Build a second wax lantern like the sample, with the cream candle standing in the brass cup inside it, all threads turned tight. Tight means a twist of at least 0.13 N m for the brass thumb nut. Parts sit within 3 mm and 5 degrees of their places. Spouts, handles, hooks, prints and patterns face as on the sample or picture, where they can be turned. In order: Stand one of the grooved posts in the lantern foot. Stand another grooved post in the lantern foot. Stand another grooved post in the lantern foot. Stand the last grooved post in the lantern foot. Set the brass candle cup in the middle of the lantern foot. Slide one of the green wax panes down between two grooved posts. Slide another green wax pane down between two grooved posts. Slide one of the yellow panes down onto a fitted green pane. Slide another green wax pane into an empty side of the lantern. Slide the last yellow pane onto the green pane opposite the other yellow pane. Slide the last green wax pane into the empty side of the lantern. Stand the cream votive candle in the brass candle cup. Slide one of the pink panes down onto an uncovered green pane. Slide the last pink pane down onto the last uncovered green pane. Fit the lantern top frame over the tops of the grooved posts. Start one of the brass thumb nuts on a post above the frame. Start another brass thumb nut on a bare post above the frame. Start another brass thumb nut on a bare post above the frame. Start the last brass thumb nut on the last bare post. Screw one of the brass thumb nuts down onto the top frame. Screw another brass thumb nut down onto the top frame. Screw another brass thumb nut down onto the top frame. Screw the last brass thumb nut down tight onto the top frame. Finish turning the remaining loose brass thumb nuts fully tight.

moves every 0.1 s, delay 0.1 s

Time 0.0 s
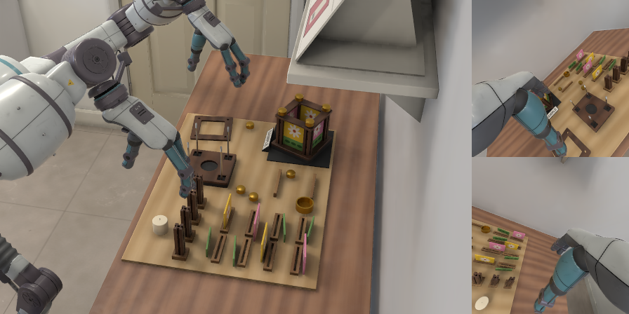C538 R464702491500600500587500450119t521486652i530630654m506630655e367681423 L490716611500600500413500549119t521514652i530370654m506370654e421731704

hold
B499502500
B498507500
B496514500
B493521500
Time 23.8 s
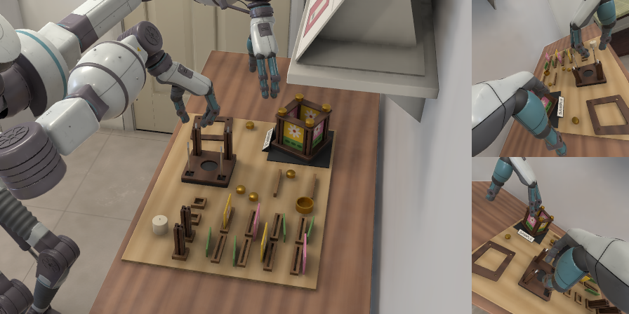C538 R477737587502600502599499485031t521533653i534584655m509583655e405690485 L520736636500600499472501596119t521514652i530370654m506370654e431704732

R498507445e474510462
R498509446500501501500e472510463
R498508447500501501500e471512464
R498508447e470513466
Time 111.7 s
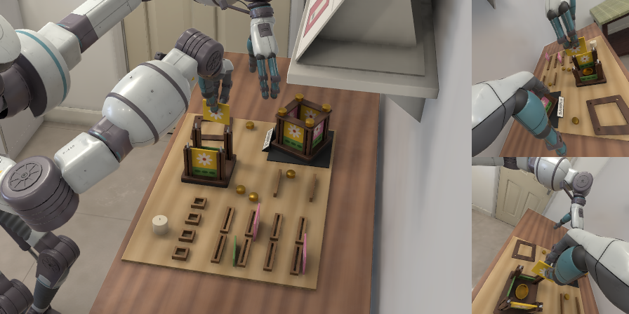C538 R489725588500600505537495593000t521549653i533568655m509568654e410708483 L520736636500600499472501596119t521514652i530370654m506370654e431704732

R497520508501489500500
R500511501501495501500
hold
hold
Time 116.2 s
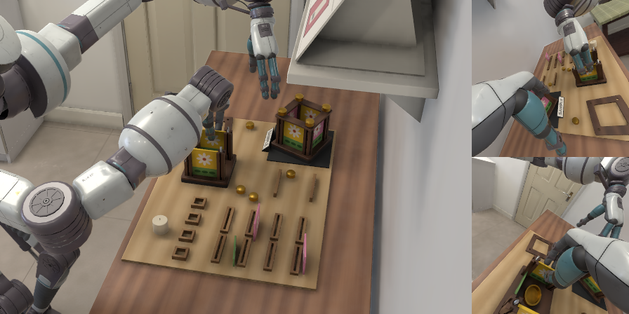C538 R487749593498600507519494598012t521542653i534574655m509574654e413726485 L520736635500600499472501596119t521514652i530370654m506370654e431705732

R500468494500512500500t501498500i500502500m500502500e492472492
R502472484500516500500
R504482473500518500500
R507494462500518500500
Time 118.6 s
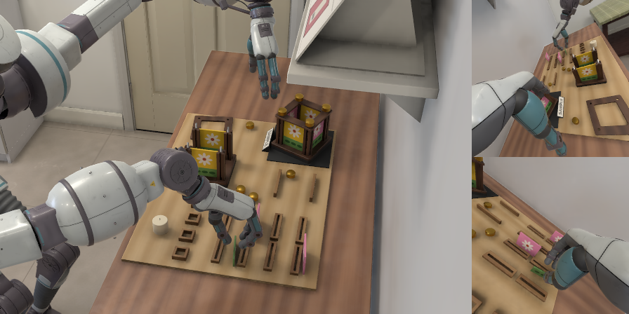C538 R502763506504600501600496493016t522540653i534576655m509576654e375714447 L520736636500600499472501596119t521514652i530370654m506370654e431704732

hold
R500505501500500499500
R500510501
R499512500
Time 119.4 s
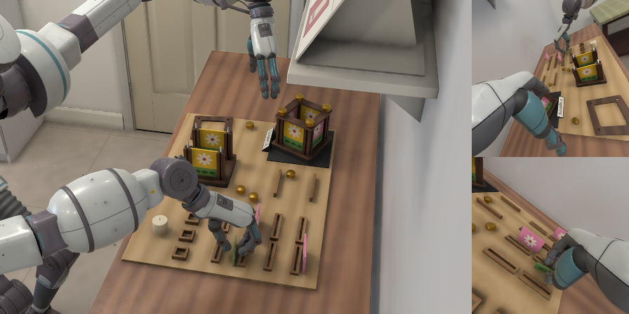C538 R502769506505600501600495493016t522540653i534576655m509576654e375716446 L520736635500600499472501596119t521514652i530370654m506370654e431704732

hold
hold
Rt500501500i500498500m500498500
Rt500504500i500495500m500495500
Ri500495500
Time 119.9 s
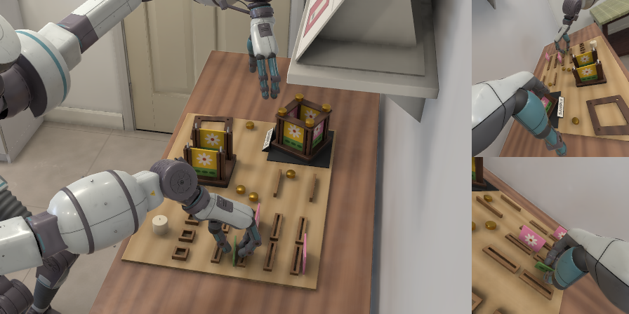C538 R502770506505600501600495493014t522540653i534575655m509575654e375717446 L520736636500600499472501596119t521514652i530370654m506370654e431704732

Rt500504500i500494500m500495500
Rt500504500i500494500m500495500
Ri500494500m500495500
Rt500504500m500495500
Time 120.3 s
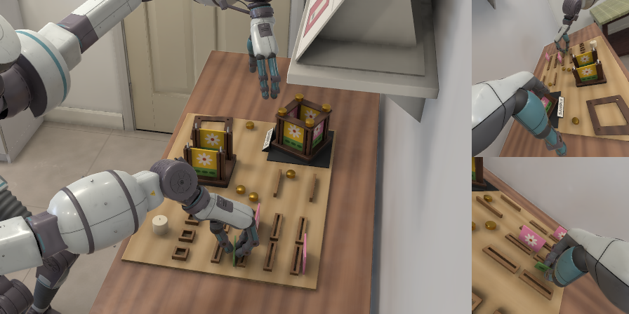C538 R502770506505600501600495493002t522545653i534568655m509569655e375717446 L520736636500600499472501596119t521514652i530370654m506370654e431704732

Rt500503499i499498499m500499499
Rt501510496i499496497m499497497
Rt502516494i498493497m499494496
Rt502516494i498492497m499493496
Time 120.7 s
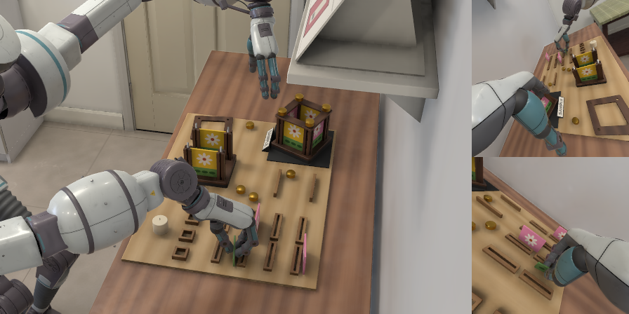C538 R502770506505600501600495493000t522547653i534566654m509567654e375717446 L520736636500600499472501596119t521514652i530370654m506370654e431704732

hold
Rm499493497
hold
hold
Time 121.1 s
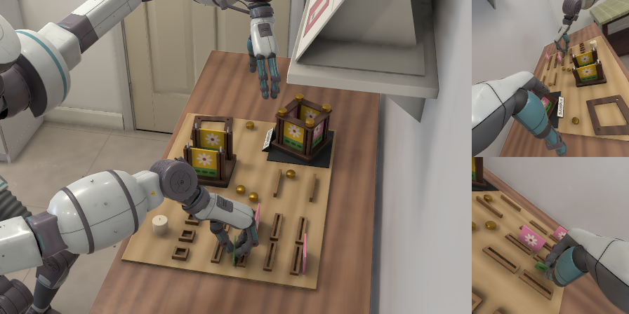C538 R502770506505600501600495493000t522548652i533566655m509567654e375717446 L520736636500600499472501596119t521514652i530370654m506370654e431704732

R500493500
R500484502
R499476512500501500500
R498473524500502500500
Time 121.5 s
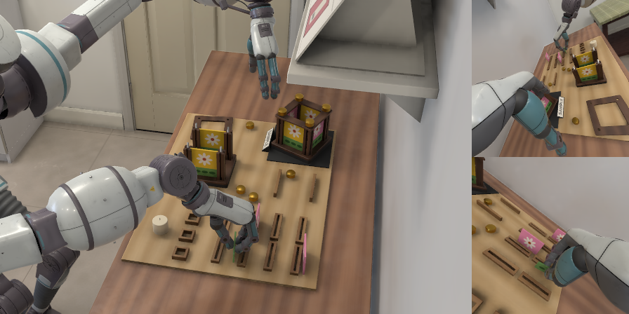C538 R502765506505600501600495493000t522548652i533566655m509567654e375716446 L520736635500600499472501596119t521514652i530370654m506370654e431704732

R497475538500503500500e515481513
R496479547500503501500e519480518
R496482550500502501500e522482521
R496482550500502500500e521481522
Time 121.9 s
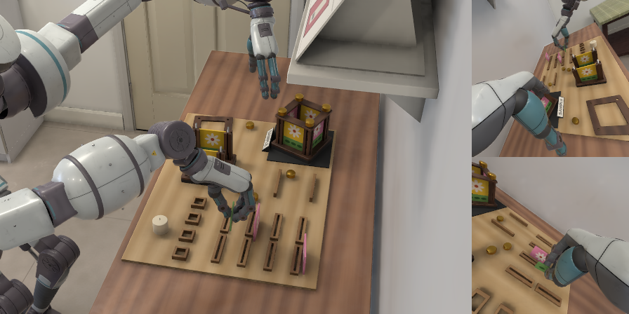C538 R501755523505600501599495489000t522548652i533566655m509567654e381708452 L520736636500600499472501596119t521514652i530370654m506370654e431704732

R496482550500502500500
R496481550500502500500
R496482550500503500500e522483527
R496482550e522481530
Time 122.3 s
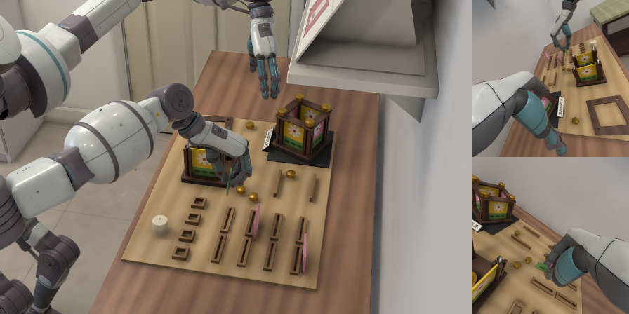C538 R499747545505600501599495486000t522548652i533566655m509567654e390701462 L520736635500600499472501596119t521514652i530370654m506370654e432704732

R496481550500502501500e521479532
R496482550500503501500
R496481550
R495485548500502500500
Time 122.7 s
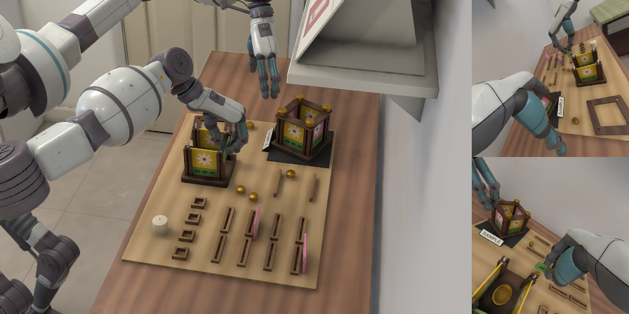C538 R497739566504600501598496482000t522548652i533566655m509567654e399693475 L520736636500600499472501596119t521514652i530370654m506370654e431704732

R497496537500502499500e514490527
R498508524500502500500e510496518
R499509510t501515495i498491497
hold
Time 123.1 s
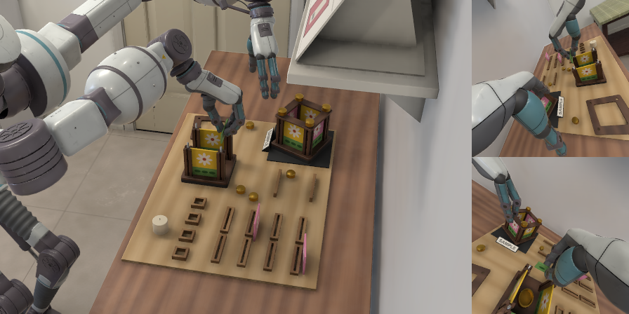C538 R496739581504600500598496479000t522548652i533566655m509567654e405689487 L520736636500600499472501596119t521514652i530370654m506370654e431704732

hold
hold
R499503500505501497500
R499507499510503495500
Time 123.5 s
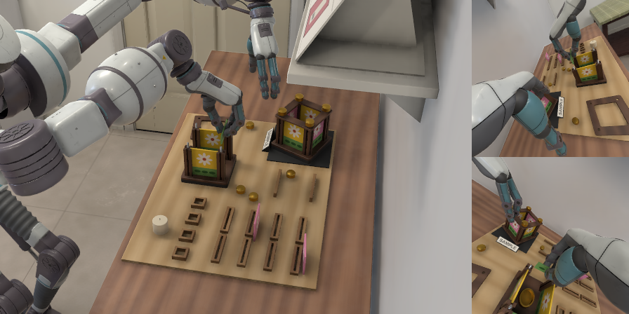C538 R496739580505600501598495479000t521547652i533566655m509567654e406689487 L520736635500600499472501596119t521514652i530370654m506370654e431704732

R499508497509502496500
R500507497
R500506500502500500500
R500505501
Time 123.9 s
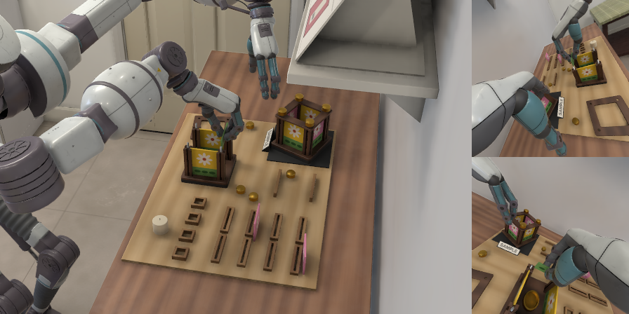C538 R496742580510599511597493476000t521547652i533566655m509567654e404695481 L520736635500600499472501596119t521514652i530370654m506370654e431704732

R500503500
R499502498
R499502498
R500503498
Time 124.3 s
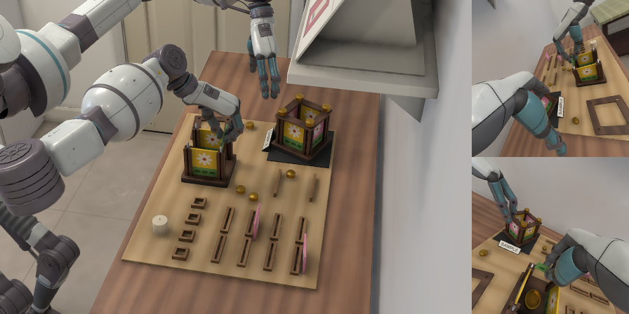C538 R496743580509599512597494476000t521547652i533566655m509567654e404696481 L520736636500600499472501596119t521514652i530370654m506370654e431704732

R500504500498500500500
R500505501496500500500
R501506503494500501500e504491511
R501506504494500502500
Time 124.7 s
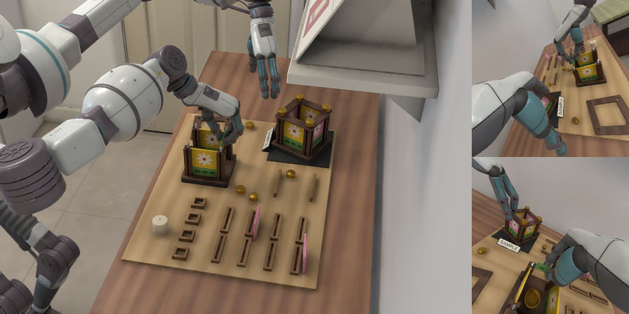C538 R496745580509599508597493476000t521547652i533566655m509567654e405696481 L520736636500600499472501596119t521514652i530370654m506370654e431704732

R501503503496500501500
R500501501
R500500499499500500500
hold
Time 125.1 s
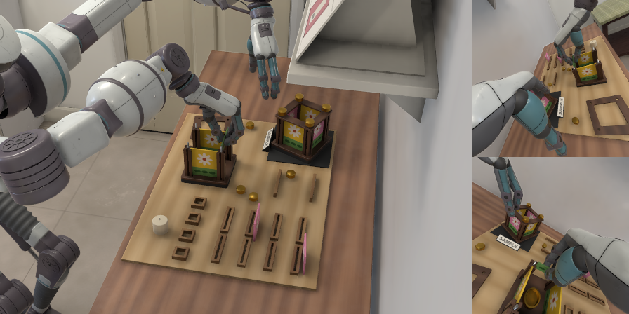C538 R496746580508600503597493476000t521547652i533566655m509567654e406693485 L520736636500600499472501596119t521514652i530370654m506370654e431704732

R500501500
R500509501
R500519501
R500526500
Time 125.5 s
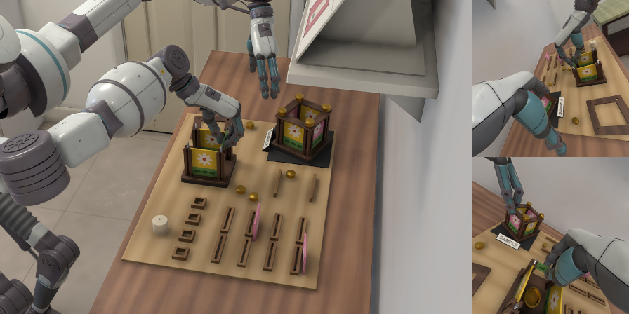C538 R496749581508600502597493476000t521547652i533566655m509567654e407694485 L520736636500600499472501596119t521514652i530370654m506370654e431704732

R500527499e503512498
R500527499e503511499
R500526500e503511499
R500520501
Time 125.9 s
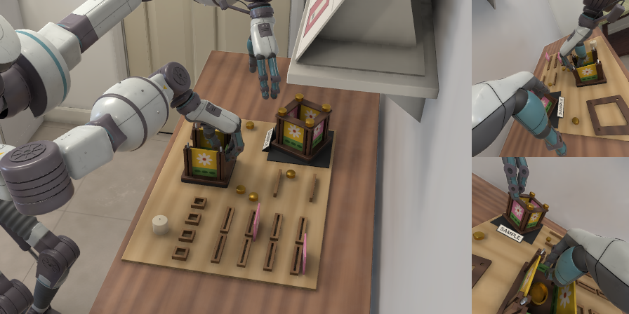C538 R496761580508600502597493476000t521547652i533566655m509567654e408699485 L520736635500600499472501596119t521514652i530370654m506370654e431704732

R500512500t501511496i499494497m500495498
R500506500t500504499i500498499m500498499
Rt500499500i500501500m500501500
hold
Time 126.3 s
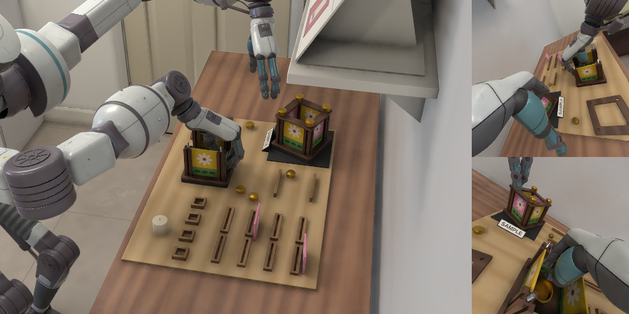C538 R496765580508600502597493476000t521546653i534567655m509567654e409703484 L520736636500600499472501596119t521514652i530370654m506370654e431704732

Rt500499500i500501500m500501500
Ri500501500m500501500
Rt500497500i500503500m500503500
Rt500496500i499503500m500504500
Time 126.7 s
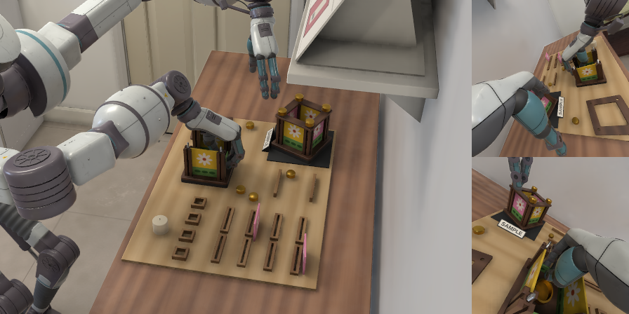C538 R496765580508600502597493476003t521545653i533568655m509569654e409703484 L520736636500600499472501596119t521514652i530370654m506370654e431704732

Ri500504500m500504500
Ri500503500
hold
R500499500
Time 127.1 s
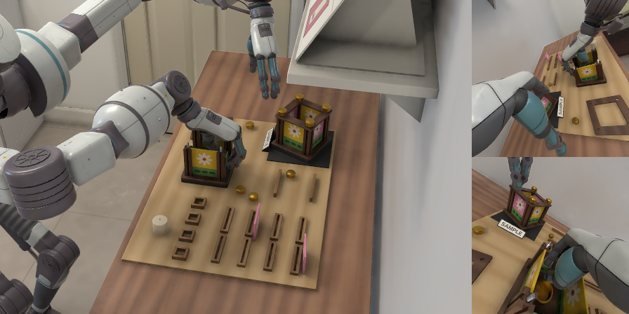C538 R496765580508600502597493476010t521543652i533572655m509573654e409703484 L520736636500600499472501596119t521514652i530370654m506370654e431704732

R500497500t500497500
hold
Rt500500501i500501500
hold
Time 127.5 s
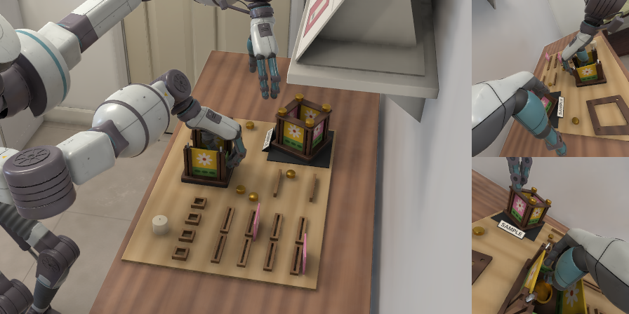C538 R496764580508600502597493476013t521540652i533573655m509573654e409702484 L520736636500600499472501596119t521514652i530370654m506370654e431704732

Rt500502500i500501500
R501498500t500501500
R501490500
R500480500m500501500
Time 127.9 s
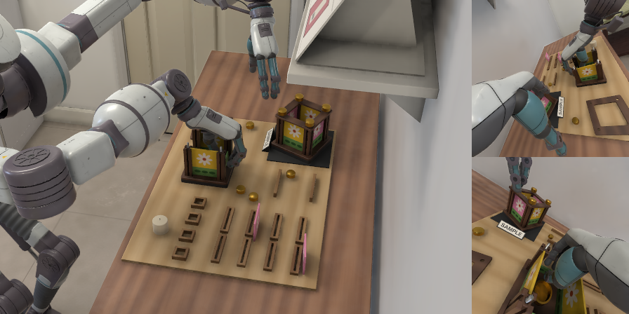C538 R496764580508600502597493476011t521542653i533574655m509573654e409702485 L520736635500600499472501596119t521514652i530370654m506370654e431704732

R499470500e495483501
R499462499e493478501
R498454496e491476500
R494453491t500498500i500502500m500502500e488477496
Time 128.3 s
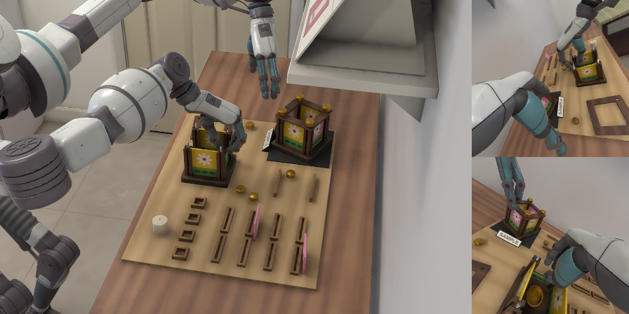C538 R496750580508600502597493476012t521542653i533574655m509574654e407696485 L520736636500600499472501596119t521514652i530370654m506370654e431704732

R485464480499499501500t500494500i500505500m500505500e481483483
R477480468t500491500i500509500m500508500e475491471
R473499461t500490500i500510500m500510500e472503462
R472513459500499501500t500489500i500511500m500511500e471509461
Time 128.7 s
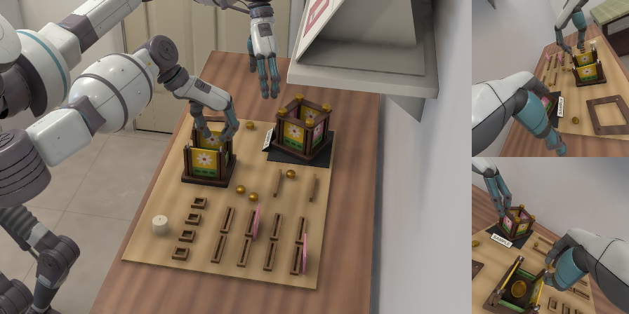C538 R489737570508600502597493477026t521535653i533581655m509581654e399689478 L520736636500600499472501596119t521514652i530370654m506370654e431704732

R472521460t500490500i500510500m500510500e471512463
R473521462e470514464
R472521462499500501500e468514465
R472521461e466515466
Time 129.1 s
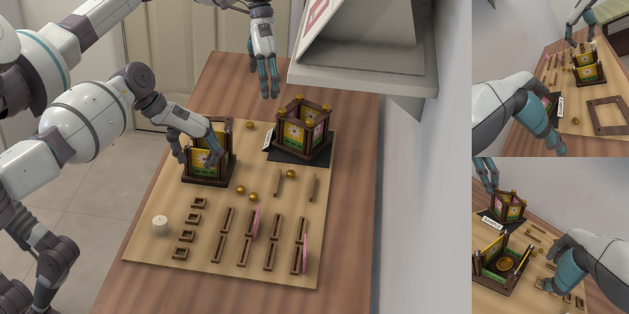C538 R477745553507600502597493478048t521524653i533592655m509592654e386694461 L520736636500600499472501596119t521514652i530370654m506370654e431704732

R472521461499499501500e464513469
R472522461e463515471
R474520463e463516473
R476518466e464515476
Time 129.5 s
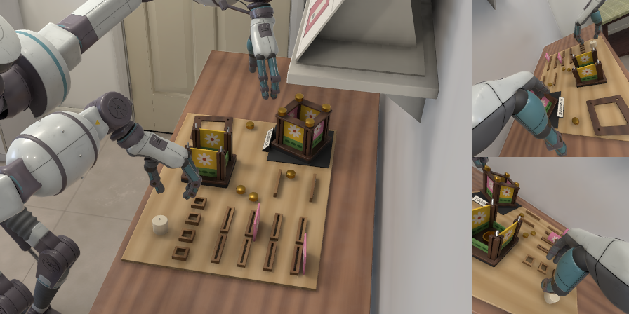C538 R465754536507600501598493479049t521524653i533593655m509593654e371700447 L520736635500600499472501596119t521514652i530370654m506370654e431705732

R481514474e471512482
R487510483e480506489
R494505492e491502496
R499501498499500501500e499499500
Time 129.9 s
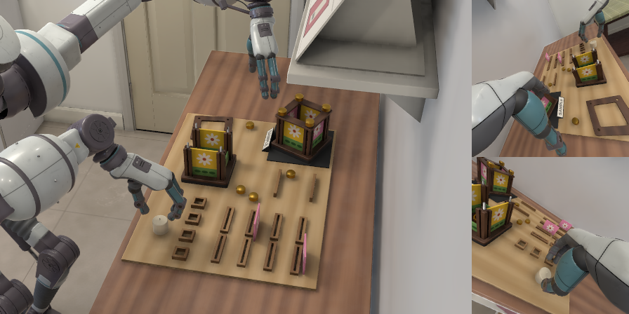C538 R457760526507600501598494479049t521524653i533593655m509593654e358705439 L520736635500600499472501596119t521514652i530370654m506370654e431704732

Re502499501
hold
hold
R501505500
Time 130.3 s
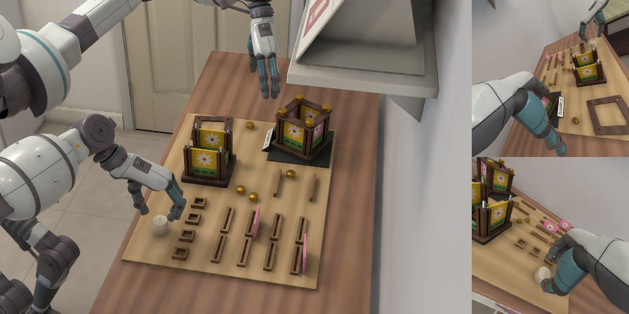C538 R457760526506600500598494479049t521524653i533593655m509593654e358705439 L520736636500600499472501596119t521514652i530370654m506370654e431704732

R501510500
R501512500
R500511500
R500511500
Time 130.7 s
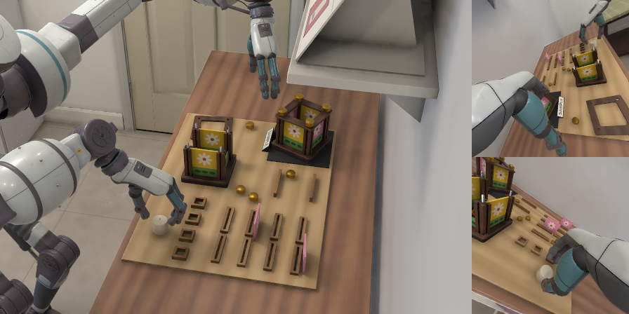C538 R458764526506600500598494479049t521524653i533593655m509593654e358707439 L520736636500600499472501596119t521514652i530370654m506370654e431704732

R499511500
hold
R500502500
hold
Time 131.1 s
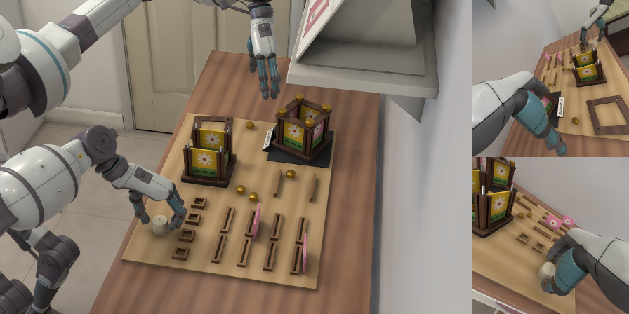C538 R457767526506600500598494479049t521524653i533593655m509593654e359710438 L520736635500600499472501596119t521514652i530370654m506370654e431704732

Rt500504500i500496500m500497500
Rt500508500i500493500m500494500
Rt500511500i500490500m500491500
Rt500511500i500490500m500490500
Rt500503500i500495500m500494500
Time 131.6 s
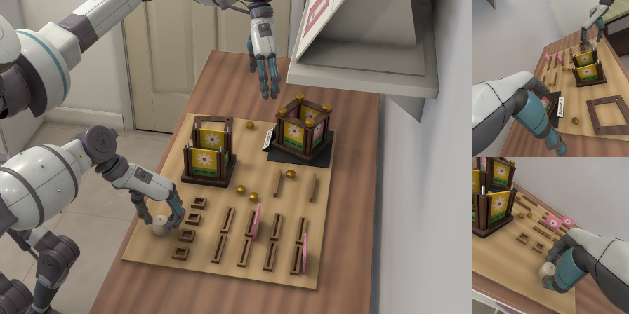C538 R457767526506600500598494479032t521532653i533584655m509585654e359710438 L520736636500600499472501596119t521514652i530370654m506370654e431704732

Rt501500499i500498499m500501500
Rt501505498i500497499m500500499
Rt501510498i500496499m500498499
Rt501511498i499494499m500496499
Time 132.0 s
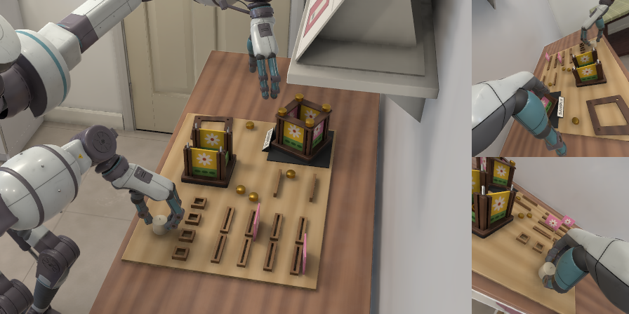C538 R457767526506600500598494479030t521533653i534583655m509583654e359710438 L520736636500600499472501596119t521514652i530370654m506370654e431704732

Rt501508499i499495499
Ri499494499
Rt501509498
hold
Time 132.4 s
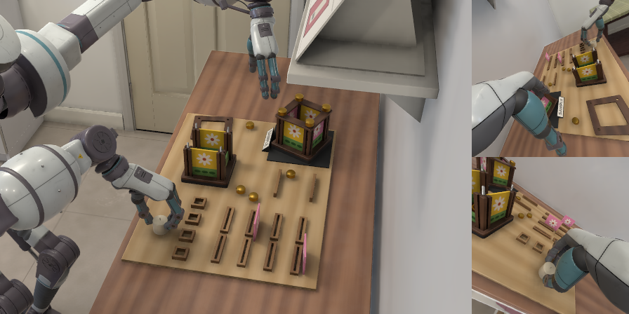C538 R457767526506600500598494479029t521533653i534583655m509582654e359710438 L520736636500600499472501596119t521514652i530370654m506370654e431704732

hold
R500493500t502509498i499494498
R501485501
R504476508t502510498m500496499e505485505
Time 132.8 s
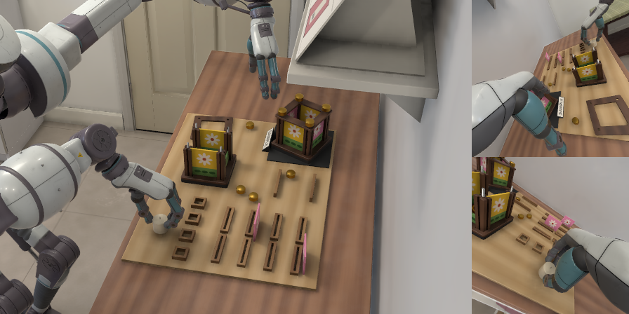C538 R457765526506600500598494479029t521534653i534583655m509583654e359709438 L520736635500600499472501596119t521514652i530370654m506370654e431704732

R508472517e515480512
R514473529e527479519
R519476538e535480524
R521479541e538480529
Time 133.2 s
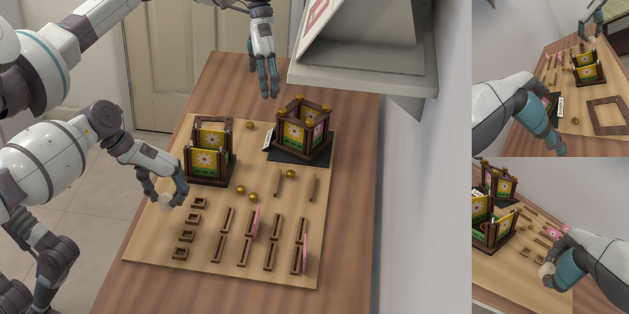C538 R462754535506600500598494479029t521534653i534583655m509582654e365702443 L520736635500600499472501596119t521514652i530370654m506370654e431704732

R521478541e536481530
R520478541e534484530
R519477541e532483532
R519478541e530484533
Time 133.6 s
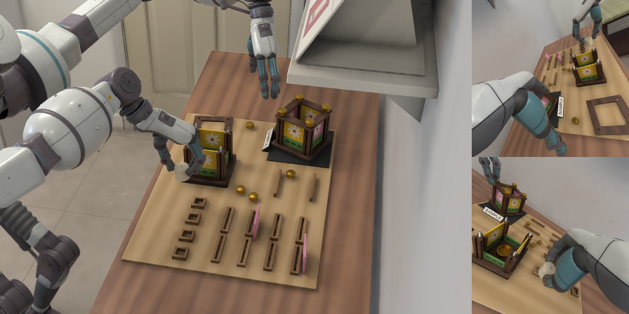C538 R471745553505600500598495479029t521534653i534583655m509582654e381694456 L520736635500600499472501596119t521514652i530370654m506370654e431704732

R520479541e528483535
R521482542e527485536
R521486543e527489537
R519504539e526498533
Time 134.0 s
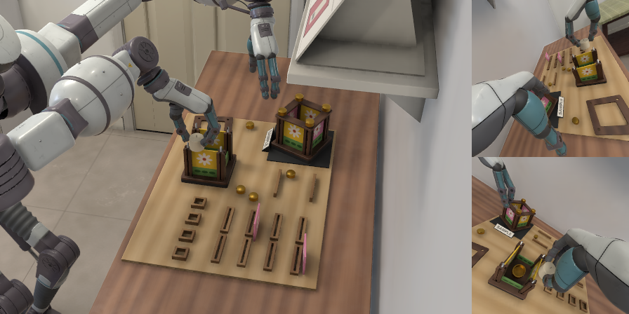C538 R479736571505600500598495479029t521534653i534583655m509582654e393687472 L520736636500600499472501596119t521514652i530370654m506370654e431704732

R515523532e523508525
R510539519e518518513
R504545507e512522503
R501539501e507519498
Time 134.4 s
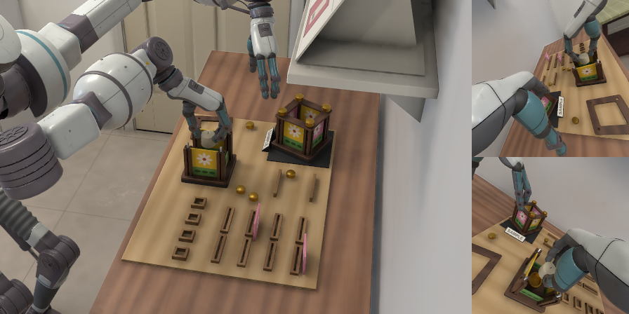C538 R485747583505600500598495479029t521534653i534583655m509582654e404689484 L520736636500600499472501596119t521514652i530370654m506370654e431704732

R499529500e504514497
R499514500
hold
hold
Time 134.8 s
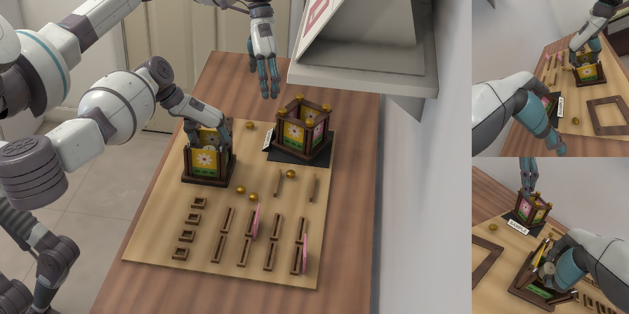C538 R485757583506600500598494479029t521534653i534583655m509582654e406695484 L520736635500600499472501596119t521514652i530370654m506370654e431704732

R500500500
R500501500501500500500
R500503499
R501505499501500500500
R501506499
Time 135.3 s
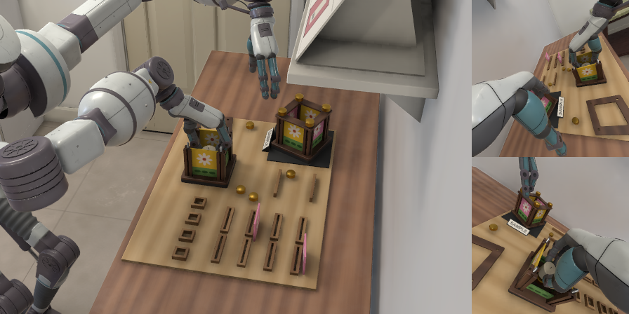C538 R485758583506600501598494479029t521534653i534583655m509582654e406696483 L520736636500600499472501596119t521514652i530370654m506370654e431704732

R500506500
R500506500
R500507500
R500508500
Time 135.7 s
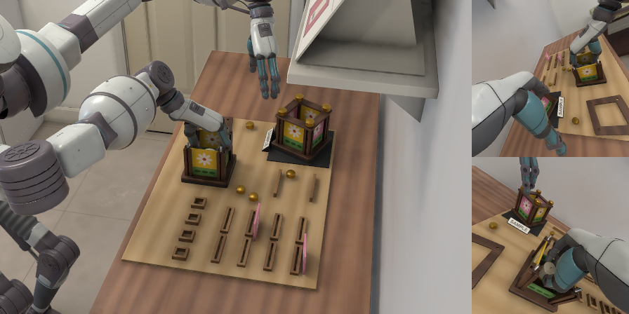C538 R485761582506600501598495479029t521534653i534583655m509582654e406698483 L520736636500600499472501596119t521514652i530370654m506370654e431704732

R500507500t501507498i499495499m500497499
R500504500t500502500i500498500m500499500
Rt500499500i500501500m500501500
R500500500
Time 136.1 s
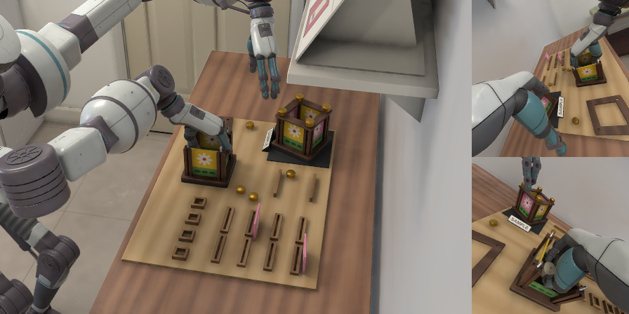C538 R485763582506600501598495479030t521533653i534583655m509582654e407700482 L520736635500600499472501596119t521514652i530370654m506370654e431704732

Ri500501500m500501500
Rt500499500i500501500m500501500
Rt500497500i500503500m500504500
Ri500503500
